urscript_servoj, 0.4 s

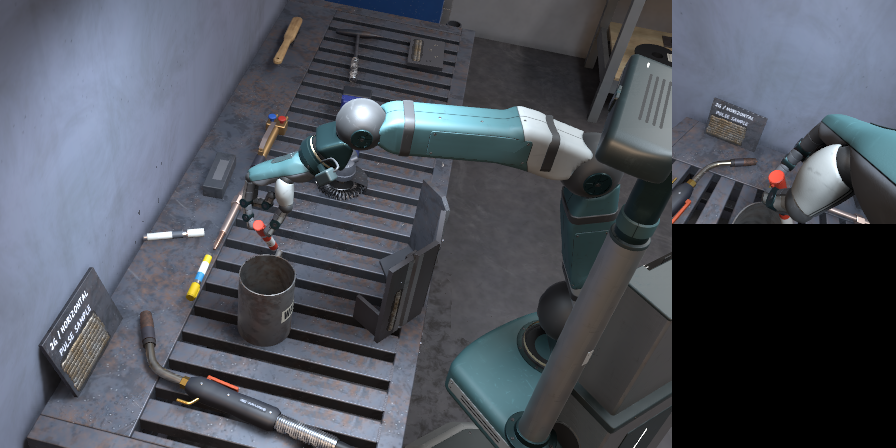R joints -57 6 84 48 29, 346 490 1072, -17 27 -95, 83 56 1, 6, tips 15 32 124, 16 62 125, 6 44 68. Torso joints 411. Camera -428 943 1908, 58 -45 -67, -54 -84 10
servoj([-0.9897, 0.1058, 1.4708, 0.8398, 0.5071])
rq_move(239)
set_thumb([0.015, 0.032, 0.124])
set_index([0.016, 0.062, 0.125])
set_middle([0.006, 0.044, 0.068])
set_torso([0.411])

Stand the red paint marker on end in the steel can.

servoj([-0.9770, 0.0427, 1.7184, 0.5780, 0.6926])
rq_move(255)
set_thumb([0.015, 0.036, 0.123])
set_index([0.016, 0.057, 0.124])
